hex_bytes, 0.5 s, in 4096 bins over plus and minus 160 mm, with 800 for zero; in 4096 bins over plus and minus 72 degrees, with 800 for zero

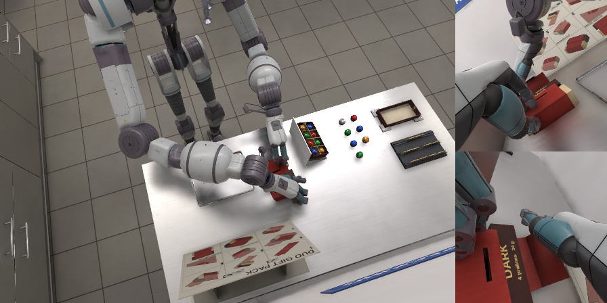R 146 1212 342, 0 100 -4, 95 -1 -31, 0, tips 83 117 98, 33 101 130, 7 105 137. L 128 1171 485, 12 88 -46, -21 48 85, 19, tips 21 -39 153, 30 -77 154, 5 -79 154. Camera 1218, -5 91 40, 100 6 0

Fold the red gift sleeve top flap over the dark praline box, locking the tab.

85B7076CE76D87877FFFF8008008007FA7F47FF800800800801800800800800800DC7800800800800800800800800800
